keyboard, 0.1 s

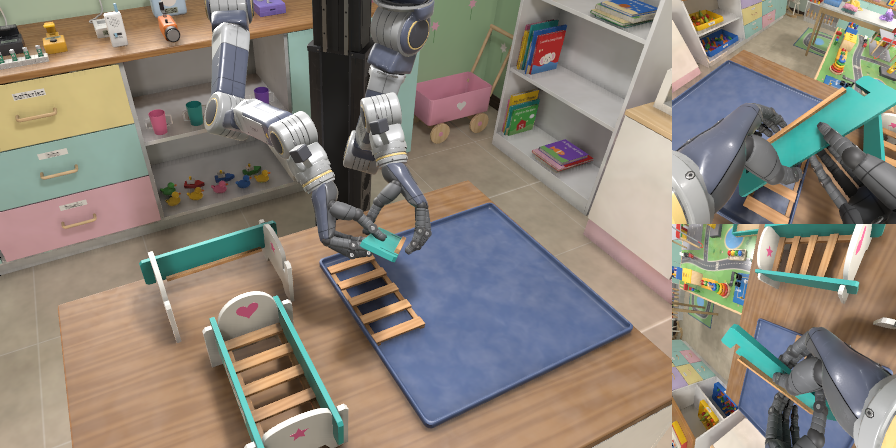R 62 633 703, 91 30 -28, -41 73 -54, 4, tips 16 34 125, 21 53 126, 4 53 125, -13 51 122, -28 50 109. L 94 668 756, -41 73 -54, -89 -19 41, 69, tips 15 -4 124, 21 -88 125, 4 -87 125, -12 -87 122, -27 -89 108. Base. Camera 1609, -1 64 77, 100 1 0

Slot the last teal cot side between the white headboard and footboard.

R> a4 r5 s1 q1 j1 x4 L> d4 r7 w6 e1 z2 little 0 1 1
